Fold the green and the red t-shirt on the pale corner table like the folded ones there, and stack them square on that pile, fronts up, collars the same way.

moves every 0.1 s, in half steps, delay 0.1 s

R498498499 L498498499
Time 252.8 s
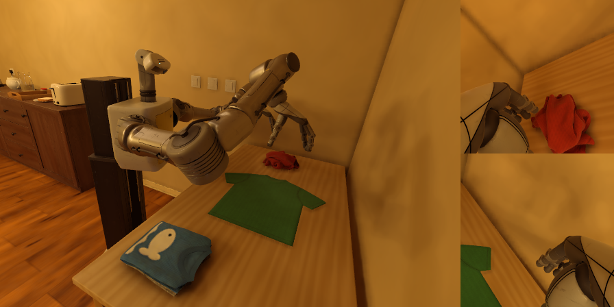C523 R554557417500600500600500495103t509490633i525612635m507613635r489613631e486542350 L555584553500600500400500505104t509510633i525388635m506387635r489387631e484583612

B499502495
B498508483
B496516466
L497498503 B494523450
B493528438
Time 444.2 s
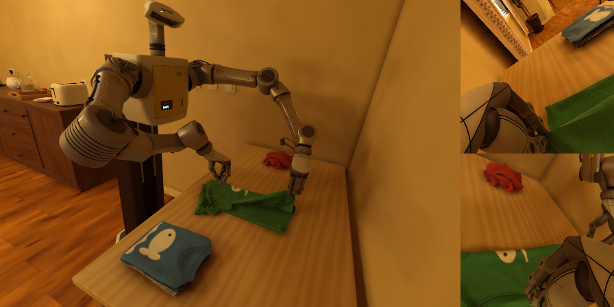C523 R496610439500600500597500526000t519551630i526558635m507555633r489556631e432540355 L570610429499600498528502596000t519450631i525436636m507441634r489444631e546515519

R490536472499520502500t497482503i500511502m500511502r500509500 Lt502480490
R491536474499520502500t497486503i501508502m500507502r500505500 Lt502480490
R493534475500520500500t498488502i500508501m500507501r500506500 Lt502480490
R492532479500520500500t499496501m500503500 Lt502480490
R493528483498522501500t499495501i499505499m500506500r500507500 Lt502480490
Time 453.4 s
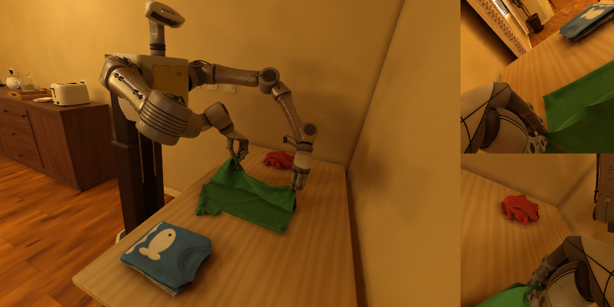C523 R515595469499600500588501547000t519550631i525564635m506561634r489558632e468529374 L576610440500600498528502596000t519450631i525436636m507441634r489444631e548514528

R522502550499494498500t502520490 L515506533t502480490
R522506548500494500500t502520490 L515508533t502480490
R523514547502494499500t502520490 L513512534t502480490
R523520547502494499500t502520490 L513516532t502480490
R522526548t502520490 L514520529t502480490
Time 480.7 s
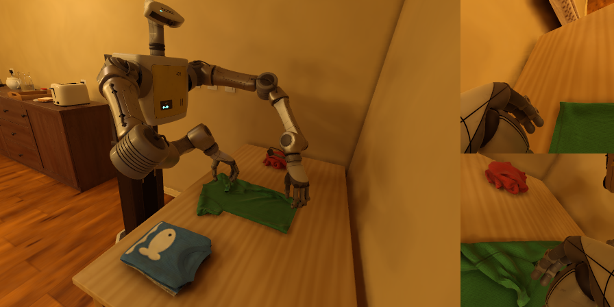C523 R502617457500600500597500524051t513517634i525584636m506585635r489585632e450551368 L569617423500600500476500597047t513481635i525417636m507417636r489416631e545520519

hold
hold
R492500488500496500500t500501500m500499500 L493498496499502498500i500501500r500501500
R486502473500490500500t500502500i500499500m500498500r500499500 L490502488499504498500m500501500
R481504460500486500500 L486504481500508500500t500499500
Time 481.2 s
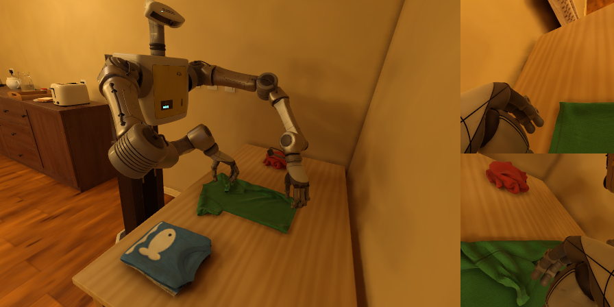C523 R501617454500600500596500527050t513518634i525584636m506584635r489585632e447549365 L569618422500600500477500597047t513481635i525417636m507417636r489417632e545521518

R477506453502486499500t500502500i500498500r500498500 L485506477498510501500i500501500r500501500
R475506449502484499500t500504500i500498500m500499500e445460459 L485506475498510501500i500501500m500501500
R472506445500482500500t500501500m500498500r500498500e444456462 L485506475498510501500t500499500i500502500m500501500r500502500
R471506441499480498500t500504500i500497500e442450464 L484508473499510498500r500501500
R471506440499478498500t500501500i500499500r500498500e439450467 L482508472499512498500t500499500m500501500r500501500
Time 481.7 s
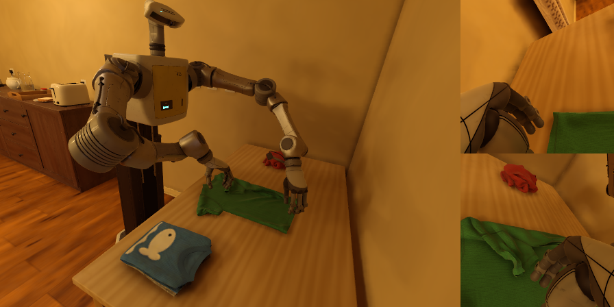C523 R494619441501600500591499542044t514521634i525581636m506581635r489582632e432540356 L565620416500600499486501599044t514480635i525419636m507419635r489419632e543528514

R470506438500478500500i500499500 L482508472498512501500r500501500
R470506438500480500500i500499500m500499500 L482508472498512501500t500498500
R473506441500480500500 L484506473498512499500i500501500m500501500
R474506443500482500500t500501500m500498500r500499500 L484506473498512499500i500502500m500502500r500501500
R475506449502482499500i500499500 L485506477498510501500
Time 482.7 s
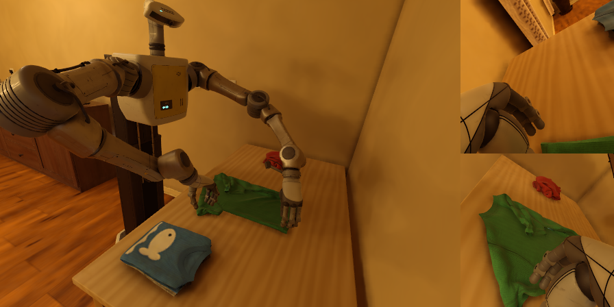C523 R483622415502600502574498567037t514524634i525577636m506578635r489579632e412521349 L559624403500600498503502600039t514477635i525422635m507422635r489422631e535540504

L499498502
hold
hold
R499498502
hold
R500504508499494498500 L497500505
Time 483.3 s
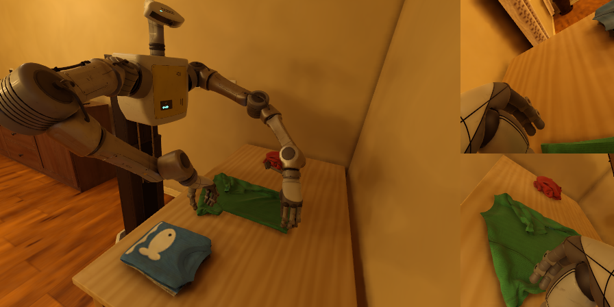C523 R482622415501600502575498567038t514524634i525578636m506578635r489579632e412521349 L559624403500600498503502600039t514477635i525422635m507422635r489422631e535540503

R501514518499484498500 L497506503
R501524525500476500500 L497510503
R501526525498474501500 L496514501
R501522520498474501500 L498516501
R500520516500474500500 L496518501
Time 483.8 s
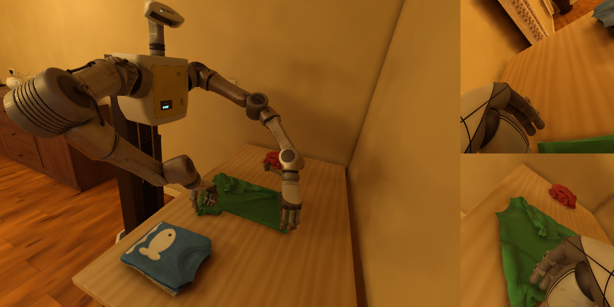C523 R483628419501600501561498579038t514524634i525578636m506578635r489579632e422522350 L558628402500600498503502600039t514477635i525422635m507422635r489422631e533544503

R501520512500480500500 L497516503
R500518508 L494518502
R500516506 L494516502
R499514504 L496512501
R499510504500500500500 L499506502
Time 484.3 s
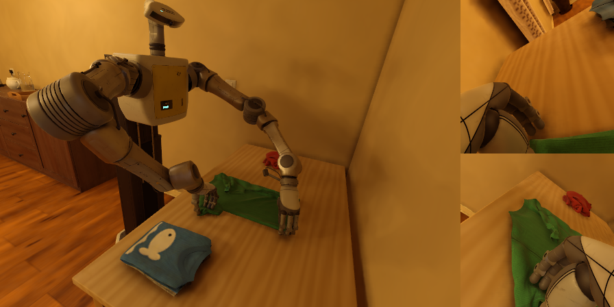C523 R483633421501600502553498585038t514524634i525578636m506578635r489579632e427524352 L558632402500600498503502600039t514477635i525422635m507422635r489422631e531548501

hold
L497500505t500499499
Ri500501500
hold
Ri500499500r500499500 Lr500501500
Rt500502500r500496500 Li500501500r500503500
R501502504t501511498i500494499m500497499r500494500 L497498505t500492499i500505499m500503499r500505500
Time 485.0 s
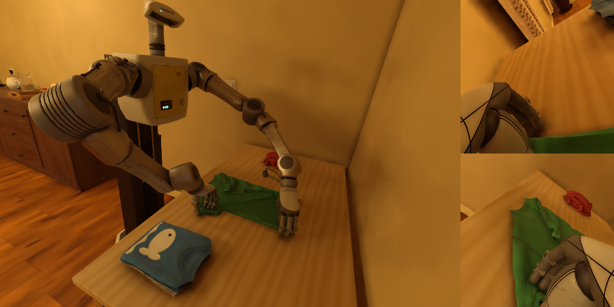C523 R483633421501600502553498585038t514523634i525577635m506578635r489578632e427524352 L558633402500600498503502600039t514476634i525422635m507422635r489422631e530549501

R502502506t502521495i499489498m500494499r500494500 L498498507t500499501i500502500m500502500r500502500
R502502506t503530490i498483495m500491497 L498498509t500497501i500504500m500504500r500502500
R502500506t502525491i499485496m500491498r500496500 L498498509t500498501i500503501m500504501r500502500
Rt500516494i499489496m500493498r500496500 L498500509t500497500i500502500m500501500r500504500
R502498506t499510497i499491498m500495500r500496500 L498500509t501485496i499509498m500505499r500505500
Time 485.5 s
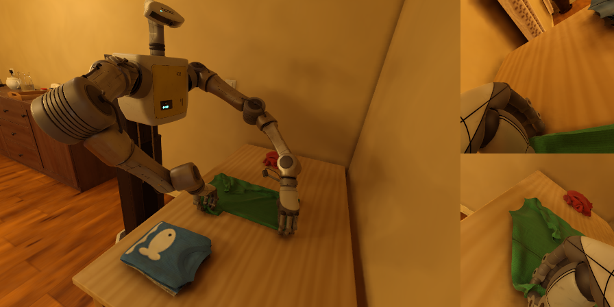C523 R484633422501600502553498585001t519548628i524564633m506568632r489571632e428525352 L558633403500600498503502600029t515471634i525427636m507426636r489427631e531548502

R502498506t499510497m500496500r500496500 L498500509t503473491i499515495m500508497r500505500
R502500508t500511496i499488497m500496500r500496500 L498498509t503471489i498517495m500510497
R502498508t500512495i499487496m500496499r500496500 L500496508t501480492m500508497r500503500
R502500508t500514494i499486496m500495499r500496500 L498496509t500486494i499510497r500503500
R502500508t500514494 L498498509t500486494m499504499r500503500
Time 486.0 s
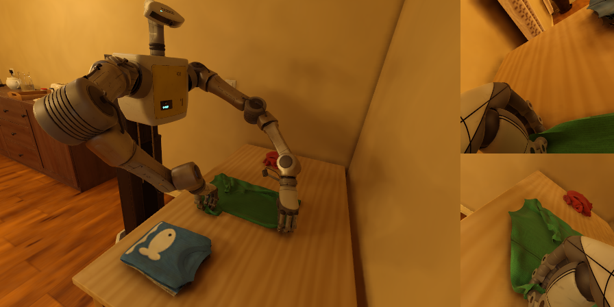C523 R484633423501600502553498585000t519548629i524564634m506563633r489564632e429526352 L558633404500600498503502600000t519452629i524437633m507435633r489433631e533547504

R502500508t501515493i499486495m500495499r500497500 L498498509t500485494i499512496m499505499r500504500
R502500508t501517493i498485495m500495499 L498498509t501485493i498513496m500506499
R502500506t501517492i498485494r500498500 L498496509t501484493m500506499r500503500
R502500506t501517492m500495498 L498496509t501483492i498514495m500506498
Rt501518492i498484494m500494498r500498500 Lt501482492i499515495m500507498r500502500
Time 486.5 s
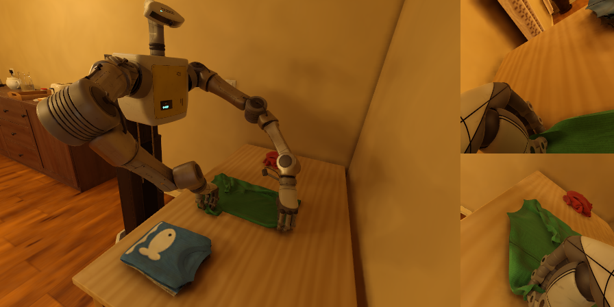C523 R485633424501600502553498585000t519548630i524563635m506561634r489561632e430526353 L558633406500600498503502600000t518452630i524437634m506437634r489438632e534547505

Rt501518492 Lt501482492r500502500
Rt501518492 L499498502t501482492
R499502502t501519491i498483493m499494497r500499500 Lt501481491i498516494m499508497r500502500
R499502504t501520491 L499498504t501480491
Rt501520491r500499500 Lt502480491
Rt501519491 Lt502480490r500501500
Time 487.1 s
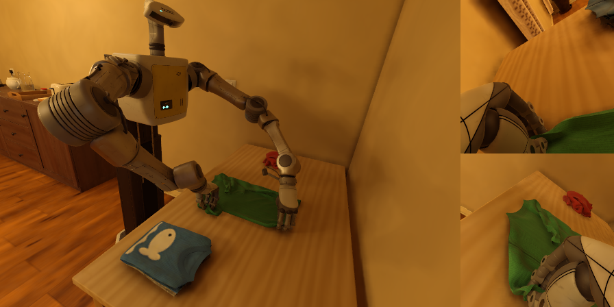C523 R485633425501600502553498585000t519548631i524563635m506561634r489559632e430526353 L558633406500600498503502600000t518452631i525438635m506438634r489441632e534547505

Rt501519491 Lt502479490i497516493m500508497r500501500
Rt501519491 Lt502479490
Rt501519491 Lt502479490
Rt501519491 Lt502479490i497517493r500501500
Rt501519491 Lt502479490
Rt501519491 Lt502479490
Rt501519491 Lt502479490
Rt501519491 Lt502479490
R499494504t501519491 L499494502t502479490
R502484508t501519491 L499490504t502479490
R505476511t501519491 L499488504t502479490
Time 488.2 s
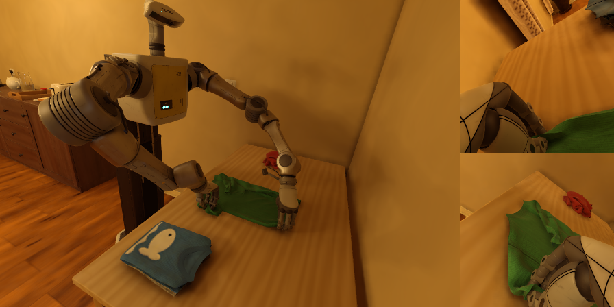C523 R486632425501600502553498585000t519549631i524563635m506561634r489558632e431525353 L558633406500600498503502600000t518452631i524437635m506439634r489443632e534546506

R504472515t501519491m500494498 L500486506t502479490
R505472519t501519491 L500486506t502479490
R507474519t501519491i498482493 L502486508t502479490m500508497
R508478521t501520491m500494497r500499500 L502488508t502479490i498518493
R508480523t501520491m500493497 L500490508t502479490
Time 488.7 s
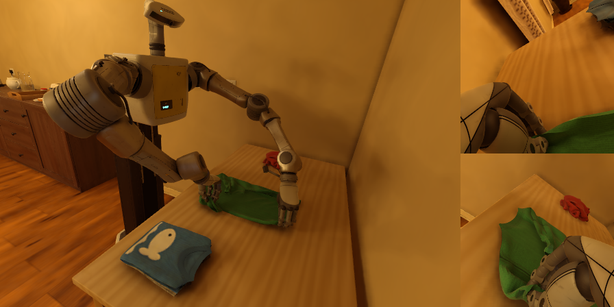C523 R488626429501600502553498585000t519549631i526563635m506561634r489558632e434521353 L559630407500600498503502600000t518452632i524437635m506439635r489443632e536543507

R509482526497498503500t502520491i496482493 L500490508497502503500t502478489r500501500
R512482530489498505500t502520490r500499500 L503490510493502504500t502478489
R515484533484498509500t502520490m500492497e580458534 L504490513489500505500t502478489i499518492
R516484537484498509500t502521490i497481492e586454541 L505490517487500506500t502478489
R516484541484498509500t502521490 L505490517488500508500t502478489
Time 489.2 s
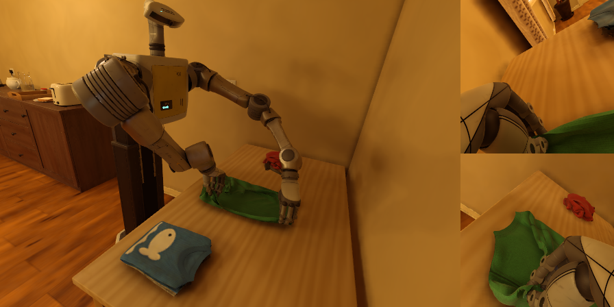C523 R491622436496600493552508585000t518549631i526563636m506560635r489556632e448514359 L560628409497600491504509600000t518452631i526439635m506439635r489444632e538545513

R516486541483498507500t502521489r500499500 L507490517488500508500t502478489i496517493
R516492541482498509500t502521489m500492496 L504494515488500508500t502478489
R517492541482496509500t502521489 L507494517487500506500t502478489
R517494539484496509500t502521489 L505494517487500506500t502478489m500508496
R516498537483498507500t502521490 L505494517487500506500t502478489r500501500
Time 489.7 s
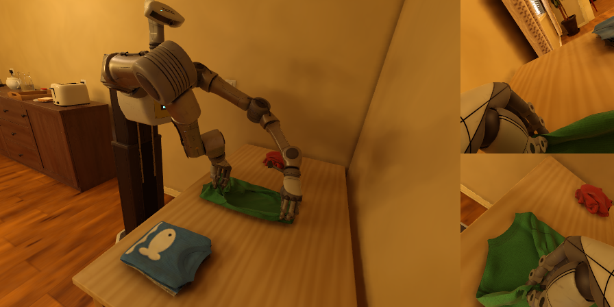C523 R496620445489597478549525584000t519549631i527562636m507560635r489556632e469504374 L561626412491598481503520598000t518451631i526439635m507440635r489444632e539551521

R514500538483498507500t502521490 L505496517487500506500t502478489
R514500538486498508500t502521490 L504498515488500508500t502478489
R514500538486498508500t502521489 L506496515488500508500t502478489i496518493
R516502535486498508500t502522489 L507496517487500506500t502478489
R516502535485496506500t502522489 L505498517487500506500t502478489
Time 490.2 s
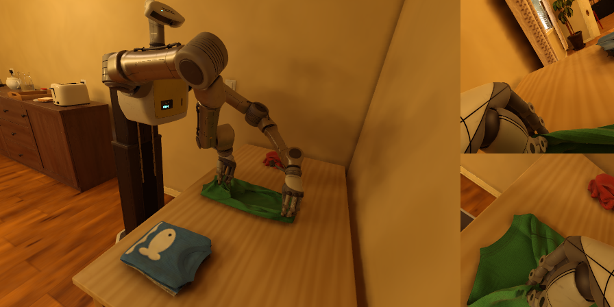C523 R500620453482592465545539580000t519549631i527562636m507560635r489556632e485497395 L563626416485594470502531595000t518452632i525439636m507440635r489445632e538558527

R514502536485496506500t502522489e541480588 L505498517485500506500t502477489
R513504534484498509500t502521489e535488584 L504500515485498506500t502477489
R511506532486498508500t502521489 L504500515487498506500t502477489m499509496
R512506528486498508500t502522489e527490584 L504500513487500506500t502477489
R511508526485498506500t502522489e523494585 L506502513487500506500t502477489i497519492r499501500
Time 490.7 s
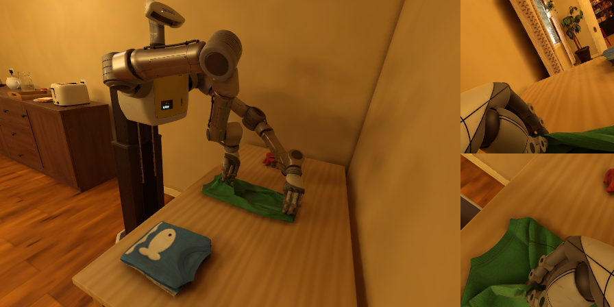C523 R504621461476585453539553575000t519549631i527562636m507560635r489556632e494493416 L565626419480589459499542591000t518451632i525439636m507440635r489445632e535565532

R511510526485498506500t502522489e520502582 L506502513487500506500t502477489
R510512528486498508500t502522489e517506578 L504504515488500508500t502477489
R509512526486498508500t502522489e515516569 L504504515487500506500t502477488
R509514525486498508500t502522489e512524557 L504506513487500506500t502477489
R505510517489498505500t502522489e508522535 L503504510491500505500t502477489
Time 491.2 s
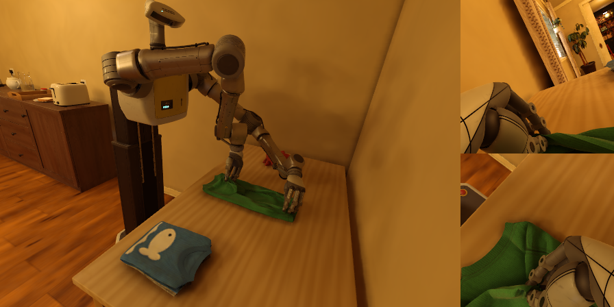C523 R507625467471576442534565568000t519549631i527562636m507560635r489556632e498495434 L567627422475582449497552585000t519451632i528440636m507440635r488445631e531572533

Rt502522489 Lt502477489
Rt502522489 L498496501498500501500t502477489m499510496
Rt502522489 Lt502477488
Rt502522489 Lt502477488
Rt502522489 Lt502477488r500501500
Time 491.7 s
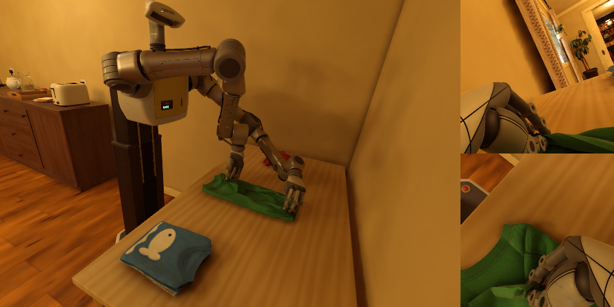C523 R507625468471574440533567567000t519549631i527562636m507560635r489556632e499496437 L567627423474581447496554584000t519450632i528440636m506440635r488446632e530573532

Rt502522489 Lt502477488
Rt502522489 L498498499t502477488
Rt502522489 Lt502477488
Rt502522489 Lt502477488
Rt502522489 Lt502477488
Rt502522489 Lt502477488
Rt502522489 Lt502477488
R499500502t502522489e502514491 L499498502t502477488
R500502506t502522489e503522487 L499498504t502477488
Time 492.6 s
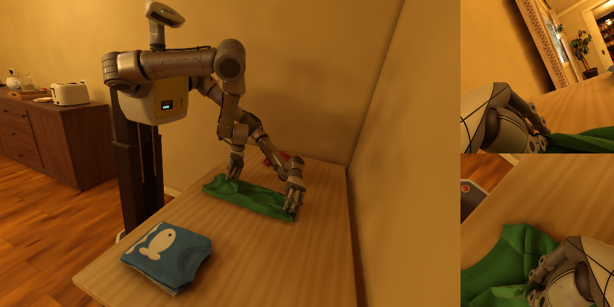C523 R507625468471574440533567567000t519549631i527562636m507560635r489556632e499496436 L567627423474581447496554584000t519450632i528440636m506440635r488446631e530573532

R501502510t502522489e503524487 L500500506t502477488
R501502512t502522489e502522493 L500502508t502477488
R502502514t502522489e502522493 L502502508t502477488
R502502516t502522489e502524493 L502502508t502477488
R504502513t502522489e503530487 L502500506t502477488
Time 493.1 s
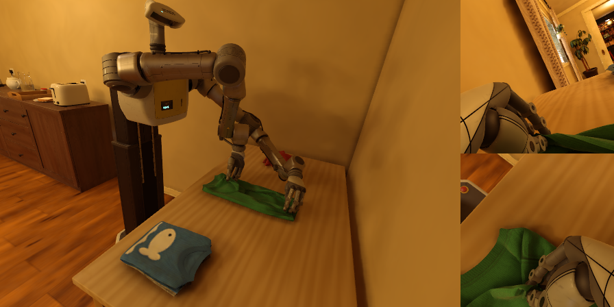C523 R508626472471574440533567567000t519549631i527562636m507560635r489556632e499501434 L569628425474581447496554584000t519450632i528440636m506440635r488446631e530573532

R503502512500500500500t502522489e501526489 L500502506t502477488
R501502510t502522489e501524489 L500500506t502477488
R500500508t502522489e501524487 L500500506t502477488
R501498504t502522489 Lt502477488
R498500501t502522489 L496500501t502477488
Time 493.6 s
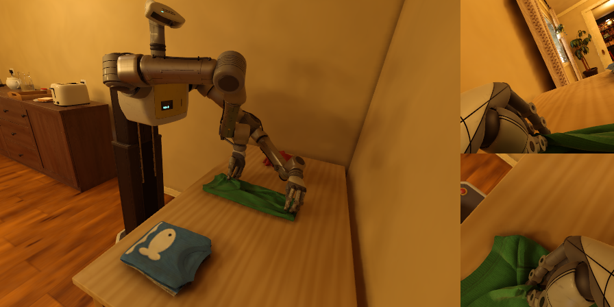C523 R509627474470574440533567567000t519549631i527562636m507560635r489556632e499506431 L570629426474581447496554584000t519450632i528440636m506440635r488446631e530573532

Rt502522489 Lt502477488
Rt502522489 Lt502477488
Rt502522489 Lt502477488
Rt502522489 Lt502477488
Rt502522489 L496496499t502477488
Rt502522489 L495496497t502477488
Rt502522489 Lt502477488
Rt502522489 Lt502477488
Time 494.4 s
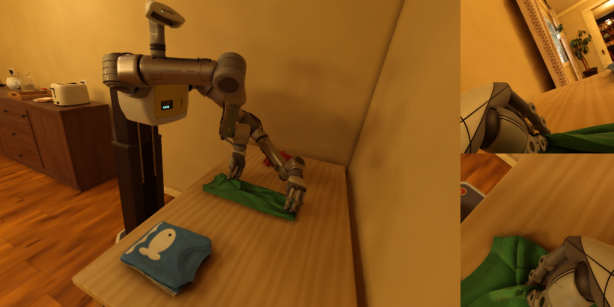C523 R509627475470574440533567567000t519549631i527562636m507560635r489556632e499506431 L569629426474581447496554584000t519450632i528440636m506440635r488446631e530573532

Rt502522489 Lt502477488
Rt502522489 Lt502477488
Rt502522489 Lt502477488
Rt502522489 Lt502477488
Rt502522489 Lt502477488
Rt502522489 Lt502477488
Rt502522489 Lt502477488
Rt502522489 Lt502477488
Rt502522489 Lt502477488
Rt502522489 Lt502477488
Rt502522489 Lt502477488
Rt502522489 Lt502477488
Rt502522489 Lt502477488
Rt502522489 Lt502477488
Rt502522489 Lt502477488
Rt502522489 Lt502477488
Rt502522489 Lt502477488
Rt502522489 Lt502477488
Rt502522489 Lt502477488
Rt502522489 Lt502477488
Rt502522489 Lt502477488
Rt502522489 Lt502477488
Rt502522489 Lt502477488
Rt502522489 Lt502477488
Rt502522489 Lt502477488
Rt502522489 Lt502477488
Rt502522489 Lt502477488
Rt502522489 Lt502477488
Rt502522489 Lt502477488
Rt502522489 Lt502477488
Rt502522489 Lt502477488
Rt502522489 Lt502477488
Rt502522489 Lt502477488
Rt502522489 Lt502477488
Rt502522489 Lt502477488
Rt502522489 Lt502477488
Rt502522489 Lt502477488
Rt502522489 Lt502477488
Rt502522489 Lt502477488
Rt502522489 Lt502477488
Rt502522489 Lt502477488
Rt502522489 Lt502477488
Rt502522489 Lt502477488
Rt502522489 Lt502477488
Rt502522489 Lt502477488
Rt502522489 Lt502477488
Rt502522489 Lt502477488
Rt502522489 Lt502477488
Rt502522489 Lt502477488
Rt502522489 Lt502477488
Rt502522489 Lt502477488
Rt502522489 Lt502477488
Rt502522489 Lt502477488
Rt502522489 Lt502477488
Rt502522489 Lt502477488
Rt502522489 Lt502477488
Rt502522489 Lt502477488
Rt502522489 Lt502477488
Rt502522489 Lt502477488
Rt502522489 Lt502477488
Rt502522489 Lt502477488
Rt502522489 Lt502477488
Rt502522489 Lt502477488
Rt502522489 Lt502477488
Rt502522489 Lt502477488
Rt502522489 Lt502477488
R496498499502500499500t502520491i495482493 L496498501504500499500t502479490i494517493
R496498499509500495500t500511496i496488496m499495498r499502500e495520458 L496498501509500495500t501488495i495511496m500506497r500497500
R496500499516500491500t499496501i497497499m500501500r499507500e490530432 L494496502512500492500t499503500i497503498m501501499r500493500
R498500499520500490500t498489503i498502500m500504501r500509500 L494498500514500492500t498512502i498497499m501496500r501491500
R498500501520500490500i498501499m500502500r500506500 L494498502517500493500t498511502i498500499m501498500r500494500
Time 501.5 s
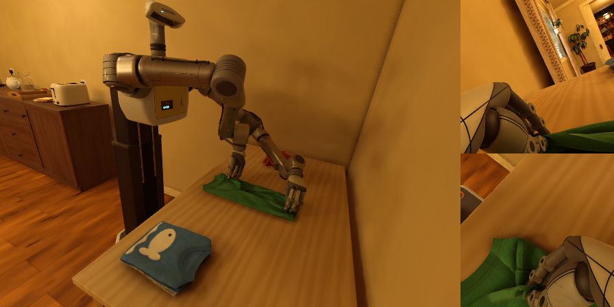C523 R509627475474580446535560572000t518546632i526562636m506561635r488559632e497510421 L569629426477585452498549587000t518452632i526439636m506440635r488442631e533570535

R497500505520500490500t498487502i499505500m500505501r500506500 L495498505517500493500t498513502i498496500m500495500r500494500
R497500505520500490500t499495500i500502500m500501500r500502500 L497496505514500492500t499505501i499498501r500497500
R499498502520500490500t499496500i500504500m500504500r500504500 L497498505514500492500t499505500i500494500m500494500r500494500
R499498502520500490500t500501500i500501500m500501500r500501500 L495498505515500494500t500501500i501498500m500498500r500498500
R499498504522500490500t500497500i500504500m500505500r500504500 L498498507517500493500t499504500i501495500m500496500r500495500
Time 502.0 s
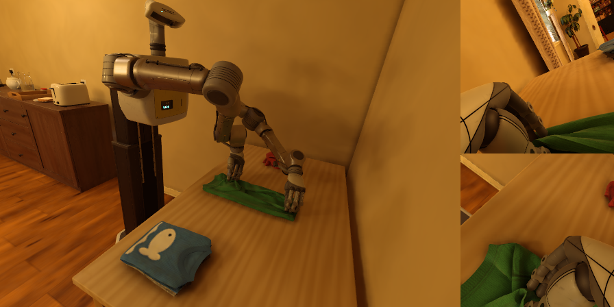C523 R510627477481590461540544581015t516534634i525566635m507566635r489567632e493515408 L569630428483592464501536593016t516466634i524434635m507434635r489434631e537564537

R502498506522500490500t500499500i500502500m500502500r500502500 L498498509516500491500t500501500i500498500m500499500r500498500
R502498508522500490500t499495500i500505500m500505500r500505500 L499496511514500492500t499504500i500495500m500495500r500495500
R503498510522500490500t500499500i500501500m500501500r500501500 L499498513515500494500t500501500i500499500m500498500r500498500
R503500512522500490500t499496500i500504500m500504500r500504500 L502498514517500493500t499505500i500496500m500495500r500496500
R503500512524500489500t500499500i500501500m500501500r500501500 L499498513517500493500t500502500i500499500m500499500r500499500
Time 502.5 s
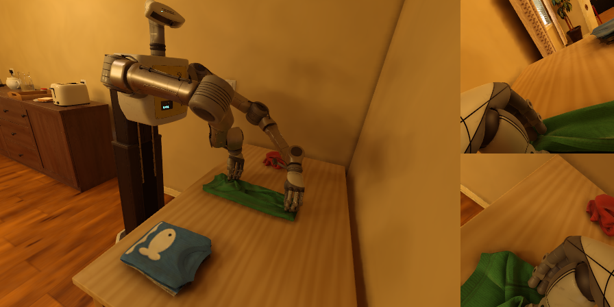C523 R512627480490597479543524587023t515531635i525570635m507571636r488571632e486526395 L570630431489597477502523597023t515469634i525430635m507429635r488429631e541555537

R503500510524500489500t499495500i500504500m500504500r500504500 L502498514514500492500t499505500i500495500m500496500r500496500
R503498512518500491500t500499500i500501500m500501500r500501500 L502498514513500494500t500501500i500498500m500499500r500499500
R506500515511500495500t499496500i500504500m500504500r500504500 L502498514t499504500i500495500m500496500r500495500
R509500518t500499500i500501500m500501500r500501500 L504498515t500501500i500499500m500499500r500498500
R508500523t499496500i500504500m500504500r500504500 L505498517t499505500i500496500m500495500r500495500
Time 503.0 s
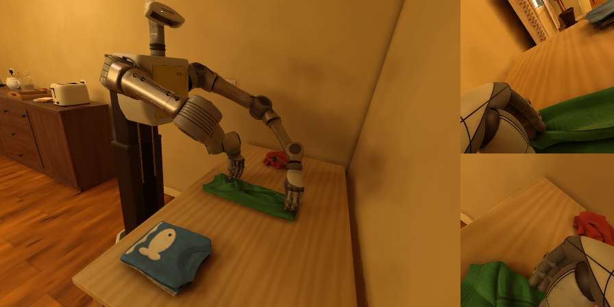C523 R514628483497600494544507590031t515527635i525574635m507575636r488575632e481535390 L571631435494599487503513599033t515474634i525425635m507425635r488424631e544549537

R508498521t500499500i500501500m500501500r500501500 L504498515t500502500i500499500m500498500r500499500
R506500515t499496500i500504500m500504500r500504500 L504500515t499505500i500496500m500495500r500496500
R504498507500502500500t499495500i500505500m500505500r500505500 L504498515501500498500i500496500m500496500r500497500
R501494502501504498500 L504492515505500496500
R498486499503506497500 L504482513507500496500
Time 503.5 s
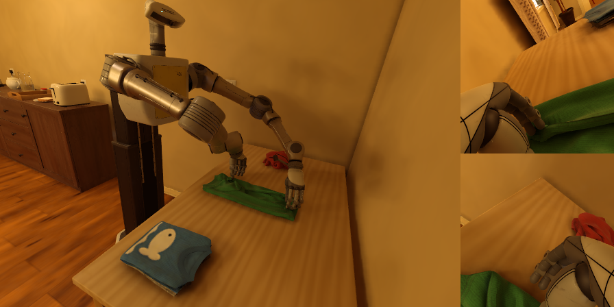C523 R516628487497600494544507589041t514522635i525580635m507580636r488581632e482536393 L573631439494599488503513599043t514478634i525420635m507419635r488419632e545548540

R495478497505508496500 L504472513509500495500r500499500
R497468497505508496500 L506464515509500495500
R497464497504506499500 L506454513510500497500
R497458497504506499500 L508448514510500497500
R496452493503508497500e493474481 L508444514509500495500
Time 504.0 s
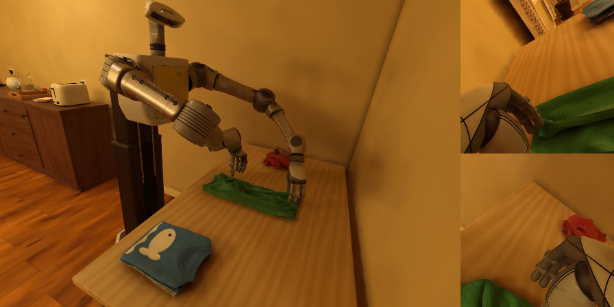C523 R516621487499600498550503587045t514520635i525581635m507582636r488582632e479535388 L575623443498600495503505600045t514479634i525419635m507418635r488418632e548536541

R494456493503506497500 L506450513509502495500
R495474495 L502468508
R496492499
hold
hold
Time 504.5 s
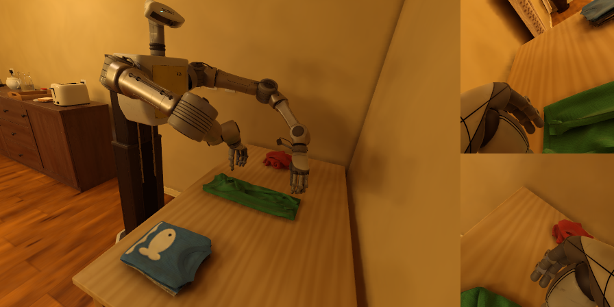C523 R515614486500600500553500585045t514520635i525581635m507582636r488582632e478532385 L577615445500600500504500600045t514479634i525419635m507418635r488418632e550528541

hold
R486500487500504500500 L494492502
R474500474500510500500 L491488507
R462502461502512499500 L488488510
R457504456500514500500 L485492512t500499500i500502500m500502500r500502500
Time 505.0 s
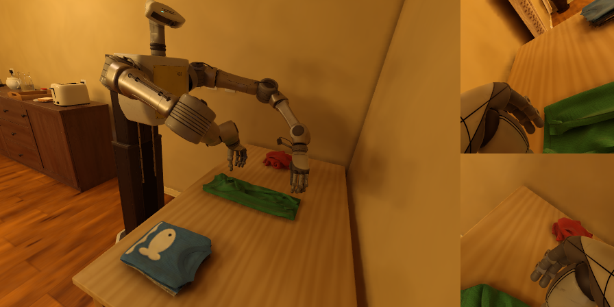C523 R512614482500600500556500583045t514520635i525581635m507582636r488582632e473535380 L577614446500600500504500600045t514479634i525419635m507418635r488418632e550526543

R453504449500514500500 L483496515500504500500
R450504447500516500500i500499500m500499500r500499500 L482496517500506500500t500498500
R447504444500516500500 L478498518500508500500t500497500i500501500r500502500
R444504441500518500500 L474498520500510500500t501491498i500504499m500502499r500503500
R444506439498518501500e425512452 L469498523501510502500t500498500i500502500m500503500
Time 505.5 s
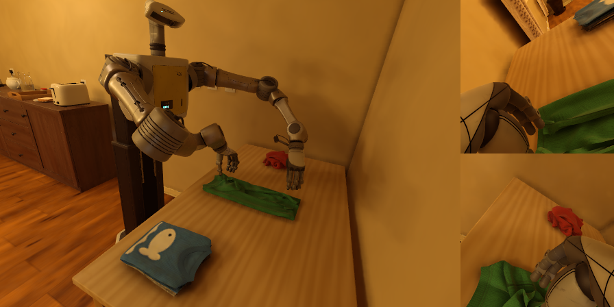C523 R500615469500600500567500574044t514520635i525581635m507581636r488581632e455542367 L572613450501600500509500600040t514477634i525421635m507420635r488421632e550525548

R444506441498518501500e426506456 L468498526501510502500t500493499i500504500r500503500
R447504444500516500500e423504461 L462498527500510500500t500502501i500500501m500500501
R450504445500516500500t500501500e421502464 L459500532500508500500t500499500i500503500m500503500r500503500
R453504449498516501500 L455498531500508500500t500497500m500502500
R456506454498514501500 L452500536500510500500t501488498i499507499m500504499r500503500
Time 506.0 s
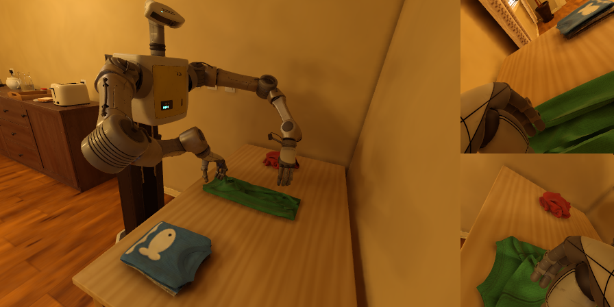C523 R486617454500600500578499563044t514520635i525580635m507581636r488581632e434544357 L563613457500600500516500599032t515473634i525425635m507424635r488425631e550523556

R462504461500512500500 L448498537501510502500t500499500i500502500m500502500
R468504467500510500500 L445500540501510502500t500498500i500502500m500502500r500502500
R480500481 L441498541500510500500t500492497i500506498m500504499
L437500542500510500500t500501500i500502500m500502500r500502500
L434500545501508502500t499502500i500499500m499500500r500502500
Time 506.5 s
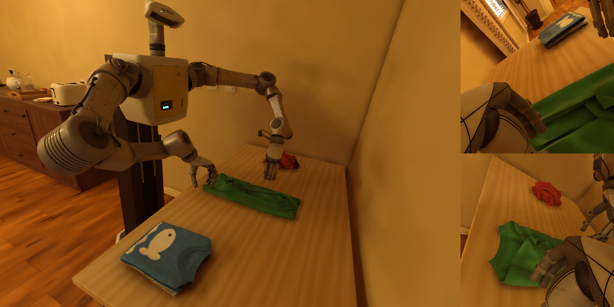C523 R479618446501600500583499556043t514521635i525580635m507581636r488581632e422544354 L550613467501600499525500597017t516463632i525432634m507428635r488428631e550519565

R499500502 L430500548501508502500t499497500i500501500m500501500r500503500
L426498549501510502500t500502502i500500501m500502501
L423498552501510502500t499501500i500500501m501500500r500503500e493488533
L419500553502510501500t500492498i499505499m500504499e493488529
L421500551502510499500t500500501i500502500m500502500e496480522
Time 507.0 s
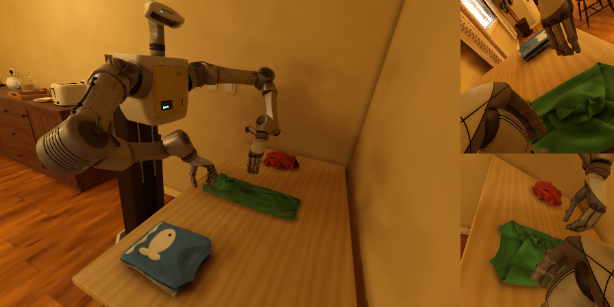C523 R479618446500600500583500556043t514521635i525580635m507581636r488581632e422544354 L532613479500600499533501595020t516466634i525431636m507429635r488432631e548514573

L447500533500506500500t500496499i500503499m500501500e497488511
R500498500 Lt501488496i500507498m500504499
L497500503t500503500i500500501m500502500
Lt500496499i500502500m500502500
Lt498510503i501495502m500499501
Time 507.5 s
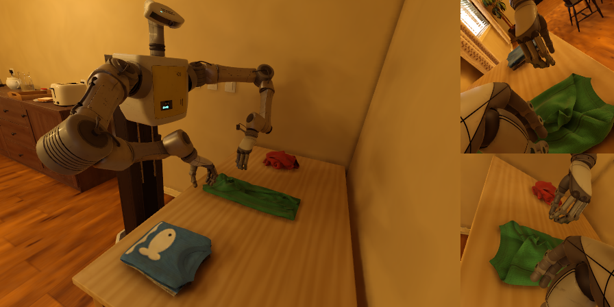C523 R479618446500600500583500556043t514521635i525580635m507581636r488581632e422544354 L523614485500600499536500593007t517458632i524437635m507434634r488433631e548512574

hold
hold
R499500502 L500500500i500499500
hold
hold
